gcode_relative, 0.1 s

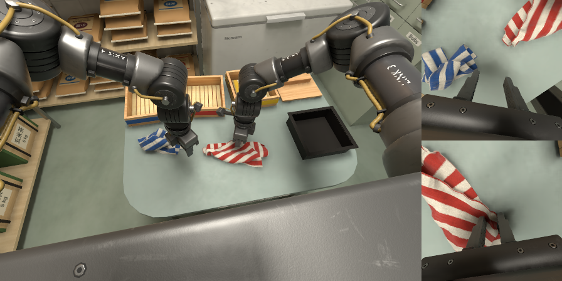R 464 -187 14, -4 2 -100, 92 -39 -4, 23. L 430 20 97, 0 0 -100, -86 -50 0, 47. Camera 114 -12 682, 48 -9 -87, -18 -98 0

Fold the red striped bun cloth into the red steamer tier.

T1 G91 G1 X1.3 Y-0.7 Z0.1 A0.0 B0.0 C0.0 S18.2
